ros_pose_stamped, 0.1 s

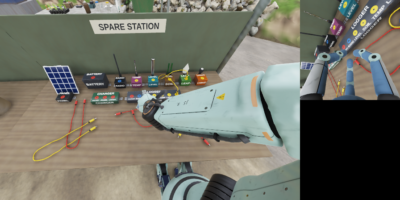R 379 222 133, 72 19 -67, -67 -11 -74, 20, tips 0 -18 147, 15 9 147, -16 9 147. Base. Head -3 54. Camera 57 206 582, 58 -3 -81, -5 -100 0
pose: {position: {x: 0.3791, y: 0.2221, z: 0.1335}, orientation: {x: -0.705, y: 0.582, z: -0.237, w: 0.328}}
gripper: {position: 0.0200}
thumb: {thumb_x: 0.0000, thumb_y: -0.0178, thumb_z: 0.1466}
index: {index_x: 0.0153, index_y: 0.0093, index_z: 0.1468}
middle: {middle_x: -0.0160, middle_y: 0.0090, middle_z: 0.1468}
base: {forward: 0.0000, left: 0.0000, turn_left: 0.000}
head: {pan: -0.050, tilt: 0.949}

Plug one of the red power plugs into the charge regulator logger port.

pose: {position: {x: 0.3594, y: 0.2615, z: 0.1050}, orientation: {x: -0.756, y: 0.520, z: -0.222, w: 0.329}}
gripper: {position: 0.0201}
thumb: {thumb_x: 0.0000, thumb_y: -0.0175, thumb_z: 0.1470}
index: {index_x: 0.0152, index_y: 0.0093, index_z: 0.1469}
middle: {middle_x: -0.0159, middle_y: 0.0088, middle_z: 0.1468}
base: {forward: -0.0001, left: 0.0000, turn_left: 0.000}
head: {pan: -0.052, tilt: 0.947}
